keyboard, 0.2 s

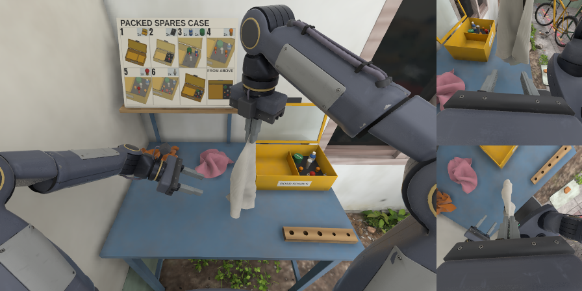R 81 283 354, 0 100 0, 73 0 -68, 2. L -61 481 359, 87 49 0, 0 0 -100, 51. Base. Head 0 41. Camera 696, 0 66 75, 100 0 0

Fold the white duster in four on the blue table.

R> x2 L> d6 f2 k2 x3
